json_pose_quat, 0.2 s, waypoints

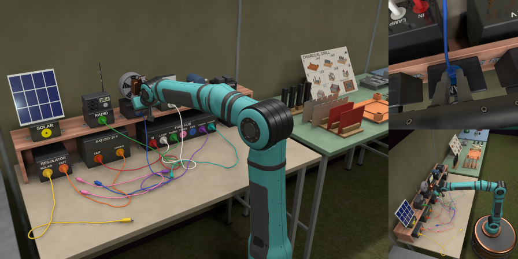R 791 277 206, 72 19 -67, -26 97 -1, 12. Base. Camera -638 446 819, 86 -25 -45, -28 -96 -1
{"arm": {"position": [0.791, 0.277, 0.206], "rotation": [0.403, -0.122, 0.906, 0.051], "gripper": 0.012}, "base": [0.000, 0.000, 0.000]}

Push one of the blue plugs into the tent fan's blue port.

{"arm": {"position": [0.791, 0.276, 0.206], "rotation": [0.402, -0.120, 0.906, 0.053], "gripper": 0.025}}
